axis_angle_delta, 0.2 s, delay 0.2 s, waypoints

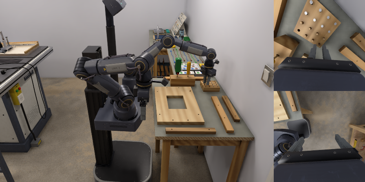R 206 -484 272, 0 0 -100, 0 -100 0, 110. L 626 189 74, 0 0 -100, 56 -83 -1, 20. Base. Camera 260 -1264 810, -9 86 -49, 100 10 -2

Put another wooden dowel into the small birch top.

right position: -0.1 0.0 0.0
left position: 0.1 0.1 0.0; rotation: -0.04 -1.00 -0.02 0.3
base: 0.0 0.0 0.0
